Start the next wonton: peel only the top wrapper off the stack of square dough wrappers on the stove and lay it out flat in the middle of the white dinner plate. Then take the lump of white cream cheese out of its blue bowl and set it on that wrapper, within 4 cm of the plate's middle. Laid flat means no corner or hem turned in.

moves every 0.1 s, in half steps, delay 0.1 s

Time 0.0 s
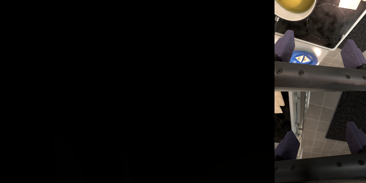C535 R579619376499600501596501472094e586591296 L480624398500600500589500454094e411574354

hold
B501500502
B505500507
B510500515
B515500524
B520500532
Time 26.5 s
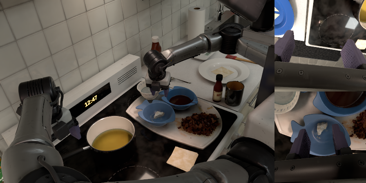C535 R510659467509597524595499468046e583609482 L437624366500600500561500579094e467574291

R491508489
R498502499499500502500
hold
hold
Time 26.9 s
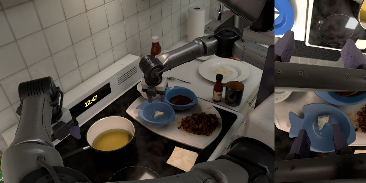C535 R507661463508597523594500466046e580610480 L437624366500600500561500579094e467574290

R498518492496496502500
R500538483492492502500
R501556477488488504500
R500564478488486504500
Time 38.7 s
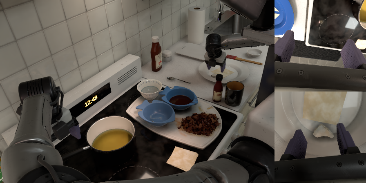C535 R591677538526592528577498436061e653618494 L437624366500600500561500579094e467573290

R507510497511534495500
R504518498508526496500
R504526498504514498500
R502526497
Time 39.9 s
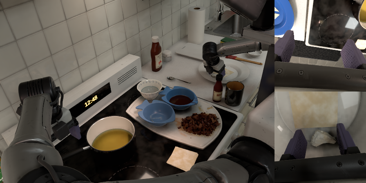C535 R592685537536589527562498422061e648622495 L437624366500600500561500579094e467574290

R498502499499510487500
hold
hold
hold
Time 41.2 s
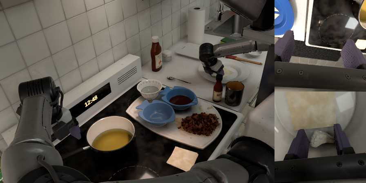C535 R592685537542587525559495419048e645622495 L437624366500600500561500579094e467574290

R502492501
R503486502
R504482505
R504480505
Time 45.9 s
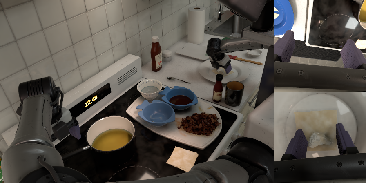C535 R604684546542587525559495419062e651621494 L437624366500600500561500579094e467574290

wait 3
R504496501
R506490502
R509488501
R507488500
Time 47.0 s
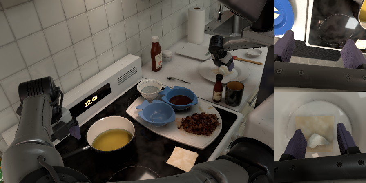C535 R606681546542587525559495419062e654620493 L437624366500600500561500579094e467574290

R514494500
R513494499
hold
R502498501
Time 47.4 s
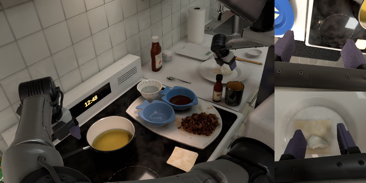C535 R609679546542587525559495419062e657619493 L437624366500600500561500579094e467574290

hold
hold
R503504502
R507506505
R508510506
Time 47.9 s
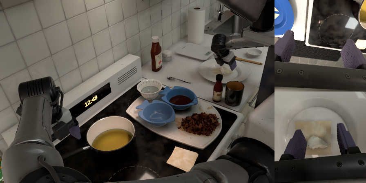C535 R610680547542587525559495419062e657620493 L437624366500600500561500579094e467574290

R508510506
R504508508
R503504509
hold
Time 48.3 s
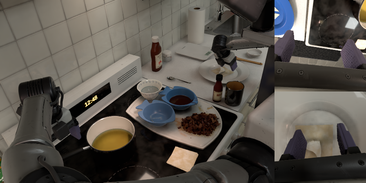C535 R611681548542587525559495419062e657620493 L437624366500600500561500579094e467574290

R501500503
hold
hold
R502494497
R507490493
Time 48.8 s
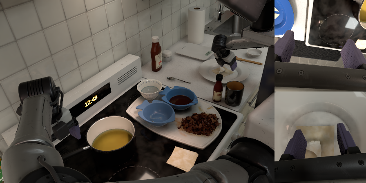C535 R611681549542587525559495419062e657620493 L437624366500600500561500579094e467574290

R510488490
R508490488
R505490486
R503490488
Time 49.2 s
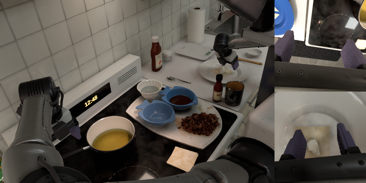C535 R612679546542587525559495419062e660619492 L437624366500600500561500579094e467574290

R502490487e508490498
R499490487e508490498
R497490486e507494497
R497490486e504496498
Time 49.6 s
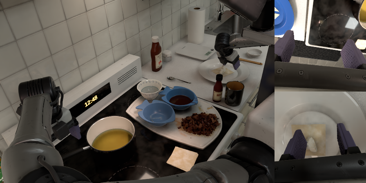C535 R612677543542587525559495419062e661618491 L437624366500600500561500579094e467574290

R496488488
R494488491
R495492494
R496494495
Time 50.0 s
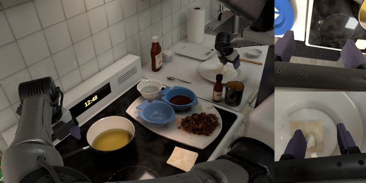C535 R612675541542587525559495419062e662617491 L437624366500600500561500579094e467574290

R496496495
R498496496
R497496498
R498496499
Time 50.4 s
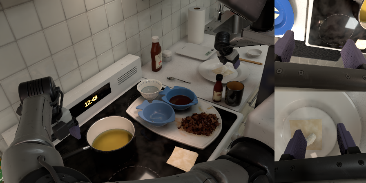C535 R611674541542587525559495419062e662617491 L437624366500600500561500579094e467574290

R497496498
R497496498
R498496499
hold
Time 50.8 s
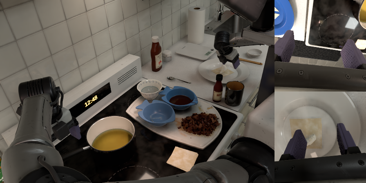C535 R610673540542587525559495419062e662617491 L437624366500600500561500579094e467574290

hold
hold
hold
R495500497
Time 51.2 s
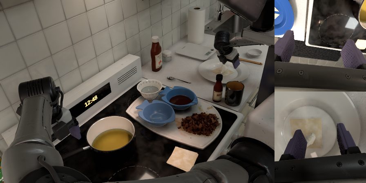C535 R610673540542587525559495419062e662617491 L437624366500600500561500579094e467574290

R490498490
R486498488
R485498490
R485500490
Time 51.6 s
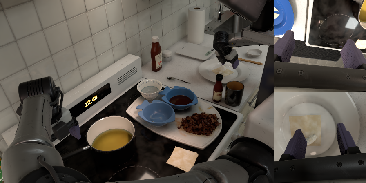C535 R608673538542587525559495419062e661616492 L437624366500600500561500579094e467574290

R485500490
R487502491
R488502492
R490502493
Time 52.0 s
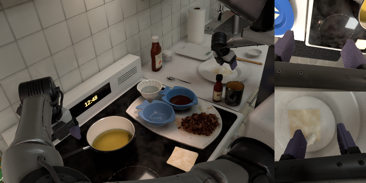C535 R605673537542587525559495419062e659617492 L437624366500600500561500579094e467574290

R492504494
R497506498
R499508502
R501506506
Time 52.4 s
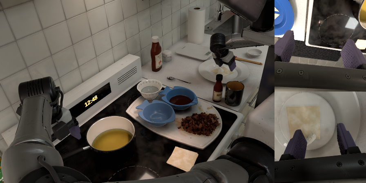C535 R604674536542587525559495419062e658617492 L437624366500600500561500579094e467574290

R500504507
R500504510
R500504510
hold
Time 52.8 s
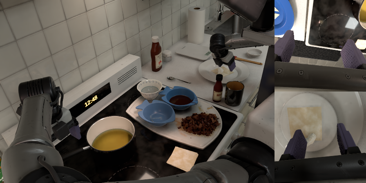C535 R604675538542587525559495419062e657618493 L437624366500600500561500579094e467574290

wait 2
R499500497
R496502495
R496502492
R496502492
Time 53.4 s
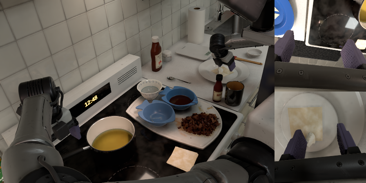C535 R604675537542587525559495419062e657618493 L437624366500600500561500579094e467574290

R496502495
hold
R500498500
R502494501
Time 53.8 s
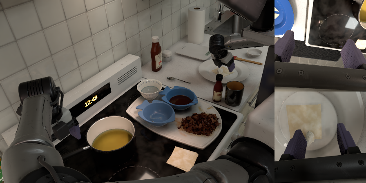C535 R603675536542587525559495419062e657618493 L437624366500600500561500579094e467574290

R501492503
R501492503
R499492502
R501492503
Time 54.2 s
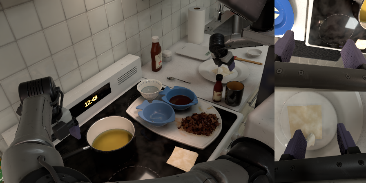C535 R604674537542587525559495419062e657617493 L437624366500600500561500579094e467574290

hold
R500498500
hold
hold
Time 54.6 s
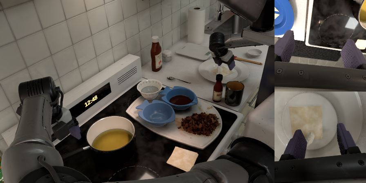C535 R603673537542587525559495419062e657617493 L437624366500600500561500579094e467574290

hold
hold
hold
hold
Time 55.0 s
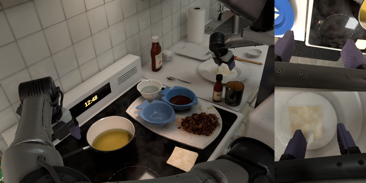C535 R604673537542587525559495419062e657617493 L437624366500600500561500579094e467574290

hold
hold
hold
hold
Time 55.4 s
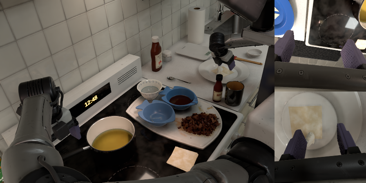C535 R604673537542587525559495419062e657617493 L437624366500600500561500579094e467574290

hold
hold
hold
hold
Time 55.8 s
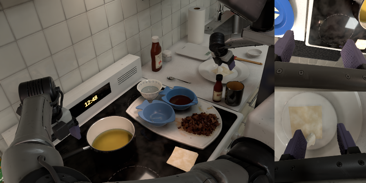C535 R604673537542587525559495419062e657617493 L437624366500600500561500579094e467574290

hold
hold
hold
hold
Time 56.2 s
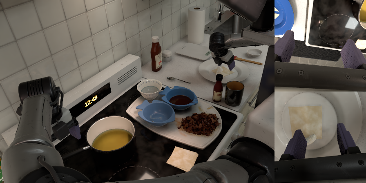C535 R604673537542587525559495419062e657617493 L437624366500600500561500579094e467574290

hold
hold
hold
hold
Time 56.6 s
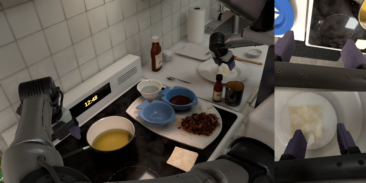C535 R604673537542587525559495419062e657617493 L437624366500600500561500579094e467574290

hold
hold
hold
hold
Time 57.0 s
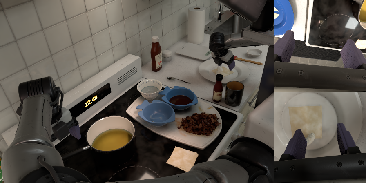C535 R604673537542587525559495419062e657617493 L437624366500600500561500579094e467574290

hold
hold
hold
hold
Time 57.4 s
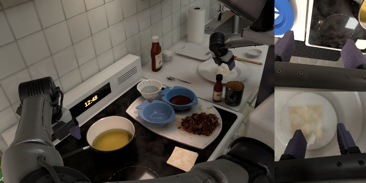C535 R604673537542587525559495419062e657617493 L437624366500600500561500579094e467574290

hold
hold
hold
hold
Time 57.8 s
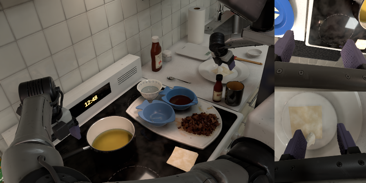C535 R604673537542587525559495419062e657617493 L437624366500600500561500579094e467574290

hold
hold
hold
hold
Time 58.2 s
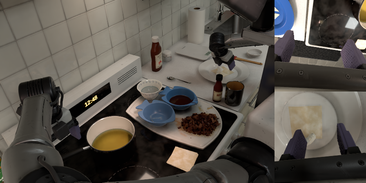C535 R604673537542587525559495419062e657617493 L437624366500600500561500579094e467574290

hold
hold
hold
hold
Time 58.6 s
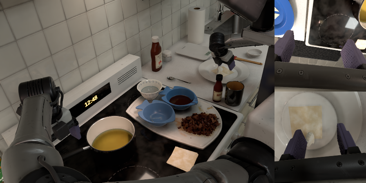C535 R604673537542587525559495419062e657617493 L437624366500600500561500579094e467574290

hold
hold
hold
hold
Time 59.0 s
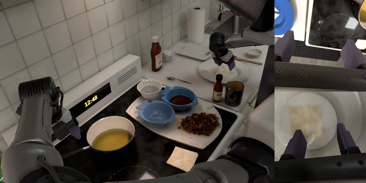C535 R604673537542587525559495419062e657617493 L437624366500600500561500579094e467574290

hold
hold
hold
hold
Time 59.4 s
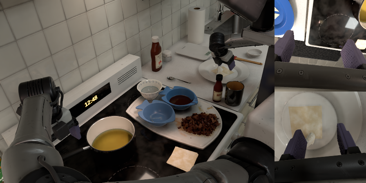C535 R604673537542587525559495419062e657617493 L437624366500600500561500579094e467574290

hold
hold
hold
hold
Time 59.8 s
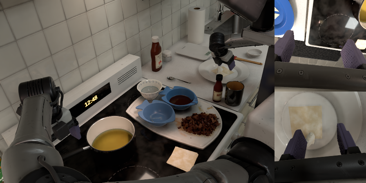C535 R604673537542587525559495419062e657617493 L437624366500600500561500579094e467574290

hold
hold
hold
hold
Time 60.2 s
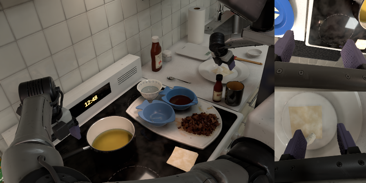C535 R604673537542587525559495419062e657617493 L437624366500600500561500579094e467574290

hold
hold
hold
hold
hold
